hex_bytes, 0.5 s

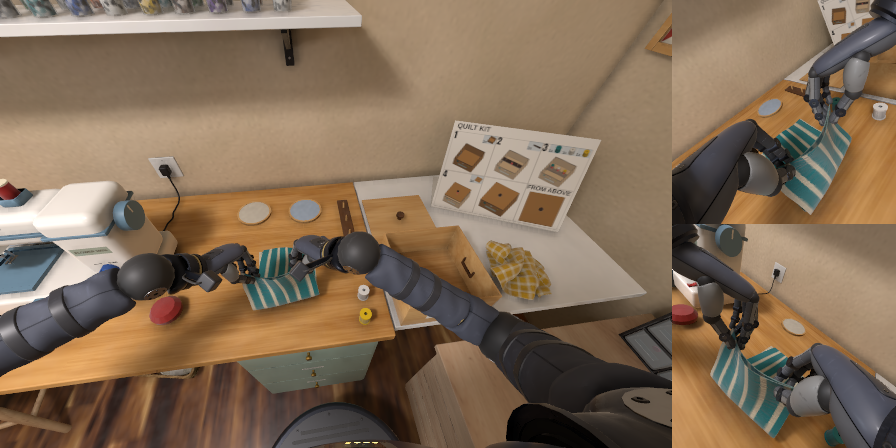R -85 522 320, -30 95 -6, -53 -11 84, 0, tips 17 46 123, 25 60 126, 4 62 123, -12 61 122, -27 59 109. L -198 523 304, 30 95 2, -28 10 -95, 0, tips 17 -41 123, 21 -55 127, 5 -53 126, -12 -48 120, -27 -49 110. Base. Head -8 48. Camera 657, 0 74 67, 100 0 0

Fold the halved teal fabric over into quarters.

7FD80980B800800800FFF800800800800800800800800800800800800800800800800800800800800800FFF800800800800800800800800800800800800800800800800800800800800
